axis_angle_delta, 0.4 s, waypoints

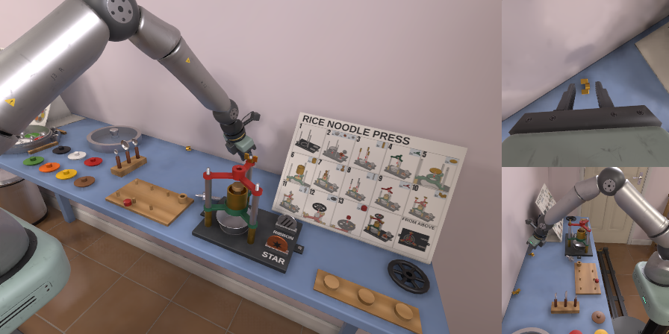R 686 -222 48, 42 -21 -88, -45 -89 0, 38. Base. Camera -41 -518 490, 80 31 -51, 41 -91 9

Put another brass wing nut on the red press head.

position: 0.1 0.0 -3.2; rotation: -0.06 -0.01 1.00 0.5
